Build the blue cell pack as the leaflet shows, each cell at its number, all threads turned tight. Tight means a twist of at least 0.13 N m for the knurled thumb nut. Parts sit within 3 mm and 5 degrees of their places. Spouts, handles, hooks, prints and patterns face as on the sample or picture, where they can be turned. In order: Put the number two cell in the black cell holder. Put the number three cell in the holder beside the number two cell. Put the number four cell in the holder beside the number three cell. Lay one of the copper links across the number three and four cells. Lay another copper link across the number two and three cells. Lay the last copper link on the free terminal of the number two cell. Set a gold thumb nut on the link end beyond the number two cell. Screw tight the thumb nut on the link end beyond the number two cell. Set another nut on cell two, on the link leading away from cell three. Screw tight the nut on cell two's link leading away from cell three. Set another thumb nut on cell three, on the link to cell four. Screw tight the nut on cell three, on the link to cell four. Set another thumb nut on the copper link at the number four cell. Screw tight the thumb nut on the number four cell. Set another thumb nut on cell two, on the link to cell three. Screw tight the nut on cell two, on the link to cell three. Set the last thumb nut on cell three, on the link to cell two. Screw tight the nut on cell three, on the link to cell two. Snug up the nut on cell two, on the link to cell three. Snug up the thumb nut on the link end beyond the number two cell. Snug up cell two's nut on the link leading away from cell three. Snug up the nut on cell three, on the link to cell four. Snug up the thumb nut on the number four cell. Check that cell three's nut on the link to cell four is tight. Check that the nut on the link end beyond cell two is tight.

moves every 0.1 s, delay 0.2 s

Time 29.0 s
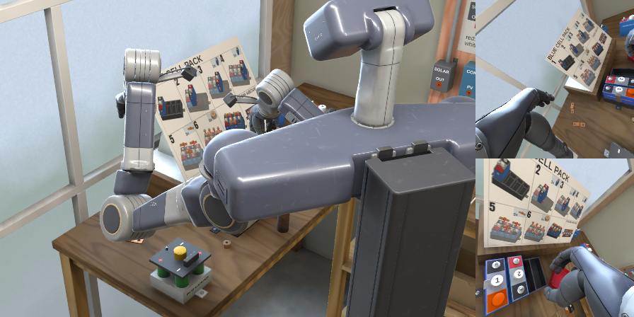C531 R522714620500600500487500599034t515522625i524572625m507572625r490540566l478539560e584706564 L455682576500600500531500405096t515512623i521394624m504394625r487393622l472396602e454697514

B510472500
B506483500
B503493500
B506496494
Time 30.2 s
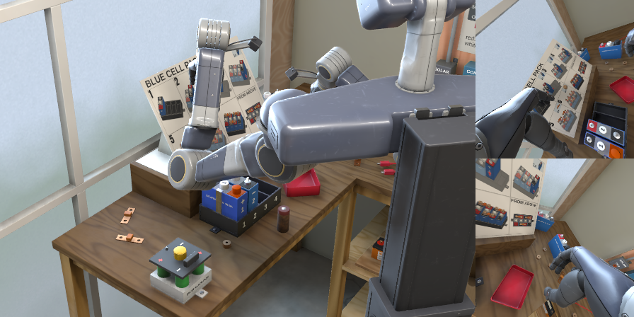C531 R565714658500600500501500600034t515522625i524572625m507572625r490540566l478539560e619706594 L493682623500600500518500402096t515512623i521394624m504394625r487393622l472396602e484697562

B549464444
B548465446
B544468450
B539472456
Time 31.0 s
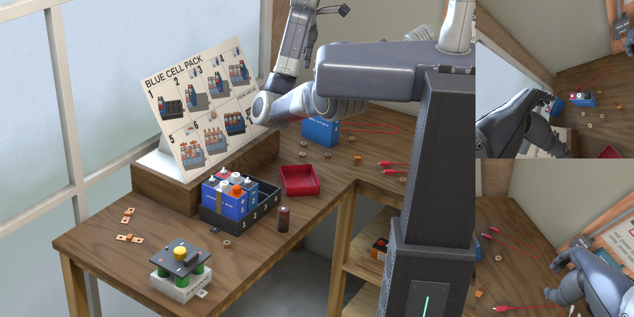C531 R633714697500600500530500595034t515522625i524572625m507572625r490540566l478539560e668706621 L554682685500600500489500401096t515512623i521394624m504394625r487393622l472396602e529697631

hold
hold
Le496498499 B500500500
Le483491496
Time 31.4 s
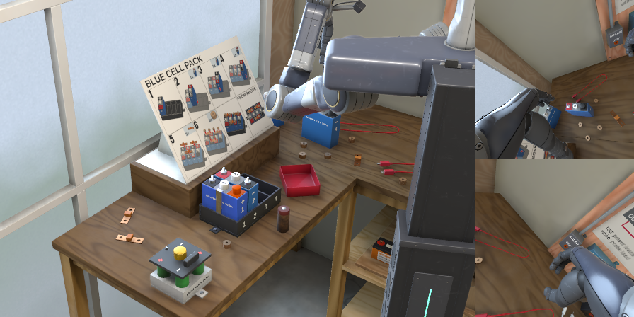C531 R645714701500600500534500594034t515522625i524572625m507572625r490540566l478539560e674706623 L566682693500600500484500401096t515512623i521394624m504394625r487393622l472396602e536697638

Le471484492
Le466479489
Le466475488
Le467472487
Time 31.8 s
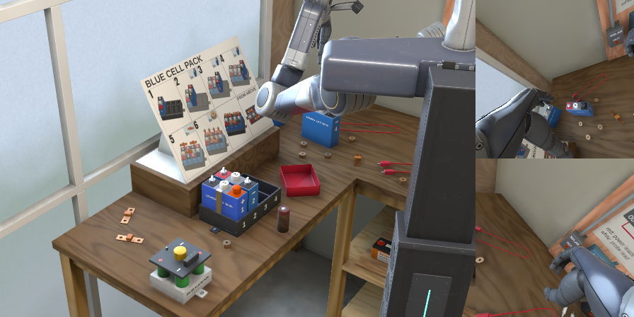C531 R644714701500600500534500594034t515522625i524572625m507572625r490540566l478539560e674706623 L565682693500600500484500401096t515512623i521394624m504394625r487393622l472396602e529693636

Le469468486
Le472465485
Le476463485
Le477460483
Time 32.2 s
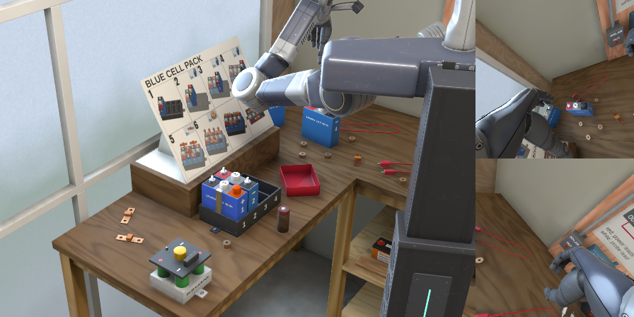C531 R644713701500600500535500594034t515522625i524572625m507572625r490540566l478539560e674706623 L565682693500600500484500401096t515512623i521394624m504394625r487393622l472396602e515681630

Le481457483
Re500500500 Le486455484
Le490453483
Le495456485
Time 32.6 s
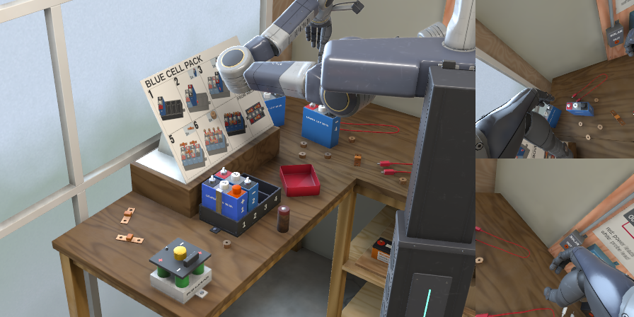C531 R645714701500600500535500594034t515522625i524572625m507572625r490540566l478539560e674706623 L565682693500600500484500401096t515512623i521394624m504394625r487393622l472396602e505663623

hold
hold
hold
hold
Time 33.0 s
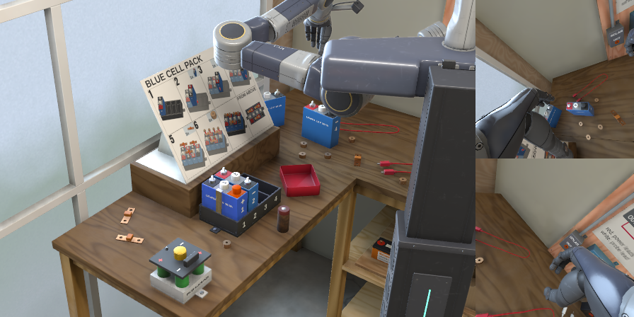C531 R644713701500600500535500594034t515522625i524572625m507572625r490540566l478539560e674705623 L565682693500600500484500401096t515512623i521394624m504394625r487393622l472396602e502647617

hold
hold
Li501500500r500507501l500501500
Li502500500m501500500r500533498l502518507
Lm502500500r502562474l505549500
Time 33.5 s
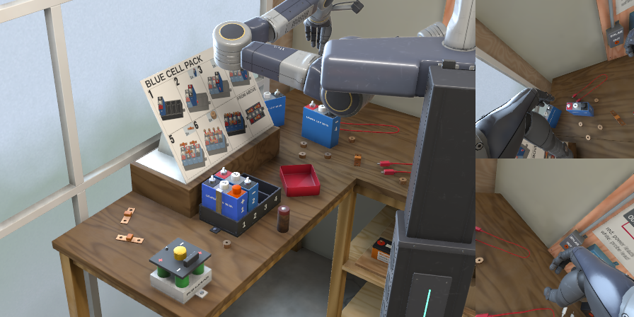C531 R644714701500600500535500594034t515522625i524572625m507572625r490540566l478539560e674706623 L565682693500600500484500401096t515512623i521394624m504394625r487393622l472396602e502647617

Li502500500r502556453l507563475
Lr503533451l505546453
Lr502508471l503518460
Ll500501479
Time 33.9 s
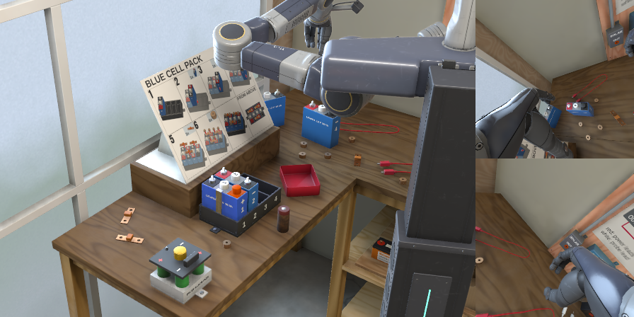C531 R644714701500600500535500594034t515522625i524572625m507572625r490540566l478539560e674706623 L565682693500600500484500401096t515512623i523395624m506394625r490457588l477455593e502647617

Ll501500496
L499501501t500493501i500510501m500508500r500499495l501499496
L496505506500499500500t500488501i500515501m500512500e501501502
L491511514500498500500t500488501i500514500m500512500l500499498e502503504
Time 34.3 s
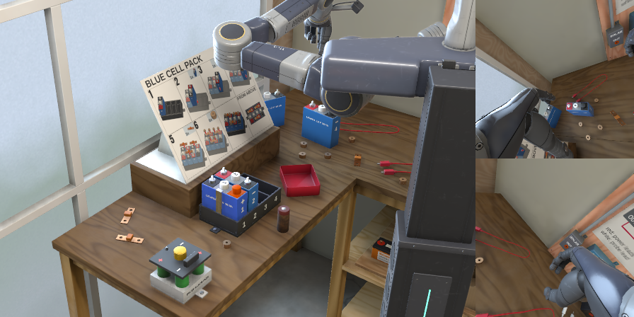C531 R644714701500600500535500594034t515522625i524572625m507572625r490540566l478539560e674706623 L565682693500600500484500401096t515512623i524395624m506394625r490460570l479462562e502647617

L484518524500497500500t500487500i500511500m500512500r500500499
L479523531500496500500t500487500i500512500m500512500
L477526534501496500500t500487500i500513500m500512500
L477527535501496501500t500487500i500512500m500512500
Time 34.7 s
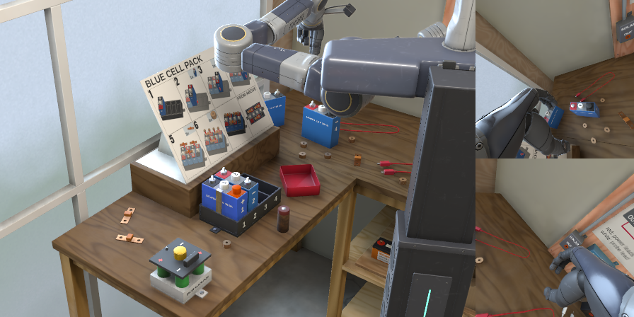C531 R645714701500600500535500594034t515522625i524572625m507572625r490540566l478539560e674706623 L560688701500600499487499401071t515497624i524412625m506409625r490459566l479461560e502649618

L477526534501496501500t500489500i500505500m500512500e509514515
L478526534501496500500t500491500i500505500m500507500e509512515
L477526535501496500500t500498500i500504500m500505500
L477526535501496501500t500498500m500503500
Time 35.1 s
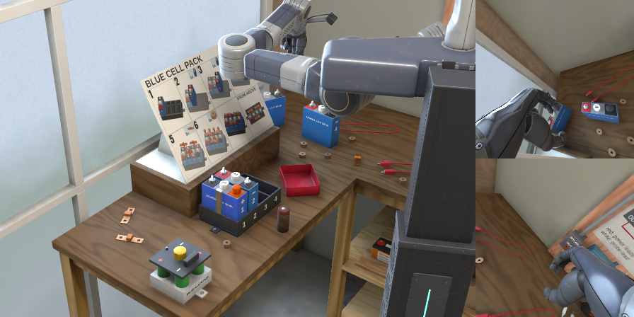C531 R644714701500600500535500594034t515522625i524572625m507572625r490540566l478539560e674706623 L549700717500600499493499400042t515482624i524425625m506424625r490460566l479461560e505657624

L477527534501495501500t500498500
L478528533501495500500t501486497i499506499m500507498r500500498l500500498
L479529532501496500500t500498500i500501500m500502500r499500500l500501500
L481529529501496500500i500499500m501499500
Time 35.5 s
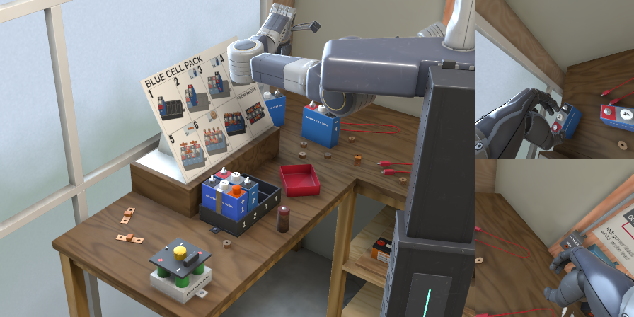C531 R644714701500600500535500594034t515522625i524572625m507572625r490540566l478539560e674706623 L539712732500600499500499400035t515479624i524429625m506428625r490460566l479461560e511663631

L486527522501497500500r500500501l500500501
L491522514501497501500
L496516507
L499510502t500501500e507501504
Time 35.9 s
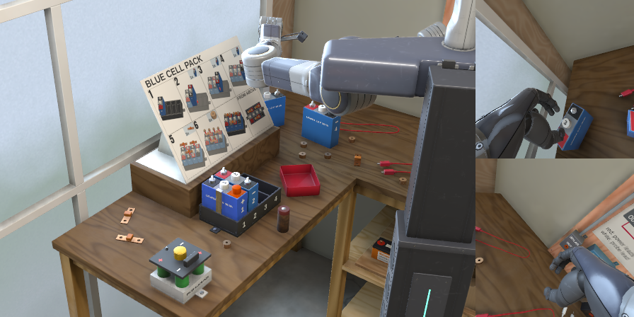C531 R644714701500600500535500594034t515522625i524572625m507572625r490540566l478539560e674706623 L531725744500600499505499400033t515477624i524429625m507429625r490460566l478461560e520670639

Le504500503
hold
hold
hold
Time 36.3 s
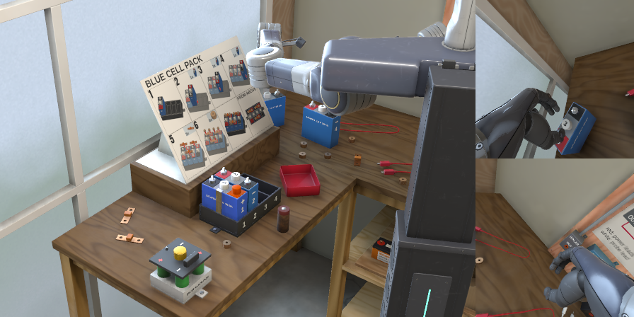C531 R644713701500600500535500594034t515522625i524572625m507572625r490540566l478539560e674706623 L530729745500600500506500400034t515478624i524429625m507428625r490460566l478461560e523671641

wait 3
L502498497
L503497497
hold
hold
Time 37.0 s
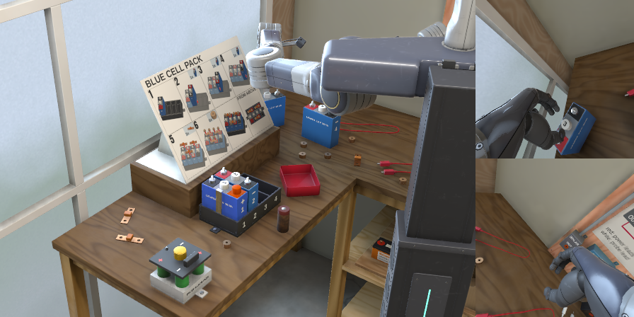C531 R644714701500600500535500594034t515522625i524572625m507572625r490540566l478539560e674706623 L530729745500600500506500400034t515478624i524429625m507428625r490460566l478461560e523672641

hold
L500505498
L500511498
L500517498500499499500
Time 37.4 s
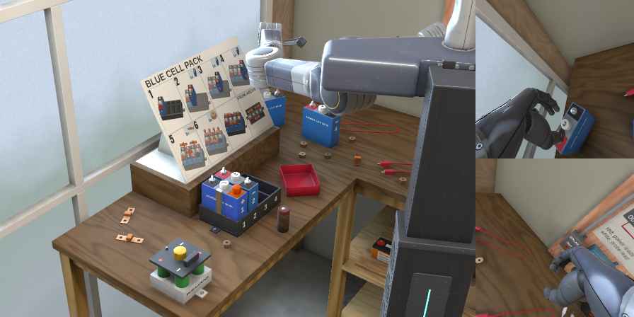C531 R644714701500600500535500594034t515522625i524572625m507572625r490540566l478539560e674706623 L531729745500600500506500400034t515478624i524429625m507428625r490460566l478461560e523671641

L500519499
L501516499
L501512498
L501508498
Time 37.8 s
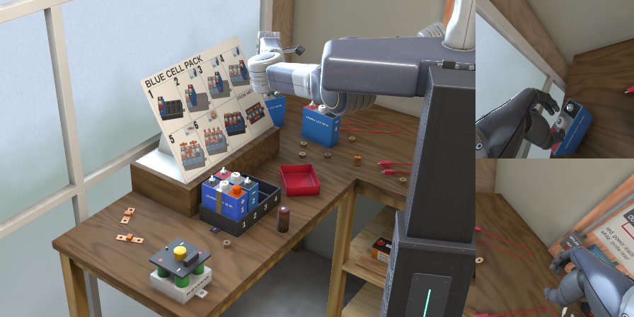C531 R644714701500600500535500594034t515522625i524572625m507572625r490540566l478539560e674706623 L530737745501600500507500400034t515478624i524429625m507428625r490460566l478461560e524675641

L501505498
hold
hold
hold
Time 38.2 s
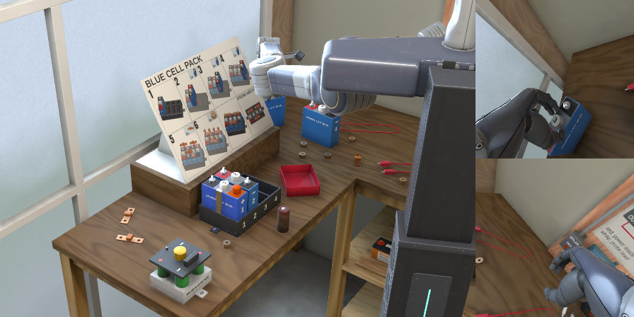C531 R644714701500600500535500594034t515522625i524572625m507572625r490540566l478539560e674706623 L530740745501600500507500400034t515478624i524429625m507428625r490460566l478461560e526677641

Lt500495500i500504500m500505500
hold
Lt500495500i500505500
Lt500496500i500505500m500505500
Lt500496500i500505500m500505500
Lt500496500i500505500
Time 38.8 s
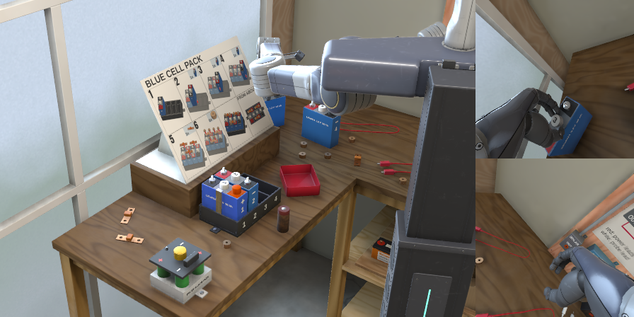C531 R644714701500600500535500594034t515522625i524572625m507572625r490540566l478539560e674706623 L530740745501600500507500400026t515473624i524433625m507433625r490460566l478461560e526678641

Lt500496500i500505500m499500500
Lt500501500i500503500
Lt501490497i499505498m499506498r500500499l501500499
Lt502479493i498510496m500512495r500500497l501500497
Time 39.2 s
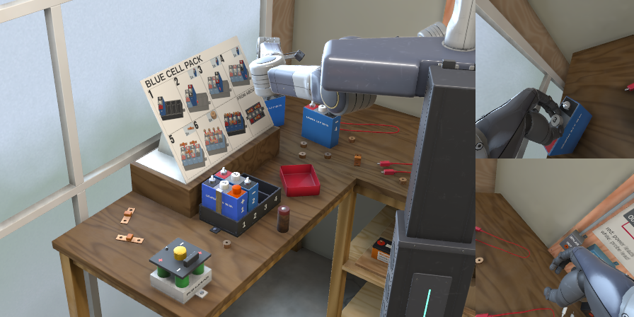C531 R644714701500600500535500594034t515522625i524572625m507572625r490540566l478539560e674706623 L530740745500600500507500400019t515471625i524438626m506435626r490460566l478461560e526677641

Lt503471488i498514494m500516493
Lr500500497
Lt503473489r500500497l501500497
hold
Lr500500497
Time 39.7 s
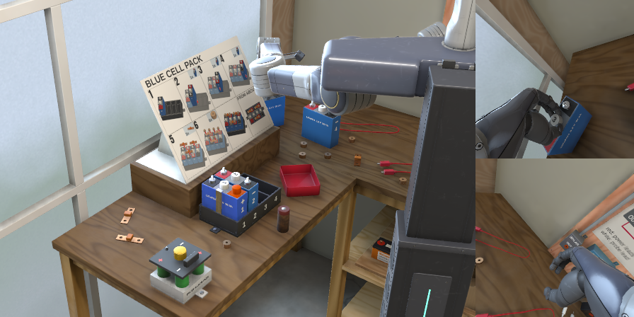C531 R644714701500600500535500594034t515522625i524572625m507572625r490540566l478539560e674706623 L530740745500600500507500400015t515467624i525440625m507436625r490460563l479461557e526678641

Lm499516493r500500497l500500498
hold
hold
Lr500499498l500499498e505508501
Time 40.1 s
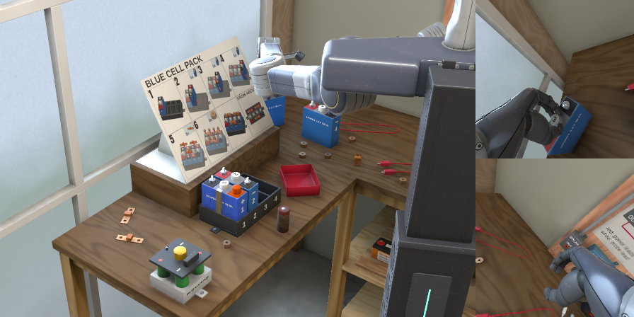C531 R645714701500600500535500594034t515522625i524572625m507572625r490540566l478539560e674706623 L530740745500600500507500400015t515467624i525440625m507436625r490460559l479461554e526678641

Le507513499
Lt502477491i497511496m499514494e509515499
Lt503475490m499515494r499499499l500499499e511515501
Lt502478492i497510497m499514495e511514501
